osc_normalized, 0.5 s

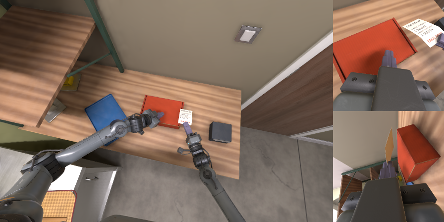R 449 -65 150, 88 45 -13, -14 0 -99, 0. L 490 84 138, 56 -49 -67, -66 -75 0, 0. Base. Camera 215 9 930, 36 6 -93, 16 -99 0

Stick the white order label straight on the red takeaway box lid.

[0.221, 0.689, -0.063, 0.010, 0.030, -0.003, 1.00, 0.434, 0.326, 0.019, 0.037, 0.045, -0.020, 1.00, 0.000, 0.000, 0.000]
